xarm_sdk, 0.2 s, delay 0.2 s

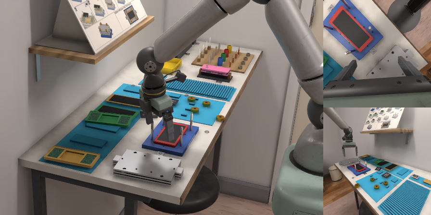R 499 52 100, -11 -15 -98, -77 63 -1, 107. Camera 67 1387 839, 28 -86 -43, -94 -33 5
arm.set_servo_cartesian([499.2, 51.7, 99.9, -179.6, -11.0, -129.5])
arm.set_gripper_position(826)

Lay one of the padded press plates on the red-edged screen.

arm.set_servo_cartesian([501.1, 110.3, 69.4, -180.0, -2.6, -142.7])
